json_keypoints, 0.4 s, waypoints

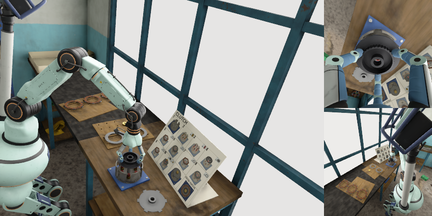R 349 -393 120, 0 0 -100, 100 1 0, 75, tips 0 -47 146, 38 22 146, -40 22 146. Base. Camera -160 -1184 922, 56 68 -48, 81 -57 15
{"arm": {"points": [349.6, -393.4, 239.8, 301.7, -393.2, 120.1, 396.4, -392.6, 119.6], "thumb": [0.0, -46.7, 146.5], "index": [38.1, 21.8, 146.4], "middle": [-39.6, 22.3, 146.4]}, "base": [0.0, 0.0, 0.000]}

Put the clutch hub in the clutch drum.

{"arm": {"points": [350.8, -393.2, 208.7, 310.5, -392.9, 88.9, 390.0, -392.4, 88.5], "thumb": [0.0, -37.7, 145.3], "index": [27.3, 15.7, 144.4], "middle": [-29.1, 16.5, 144.3]}, "base": [-0.1, -0.6, 0.001]}
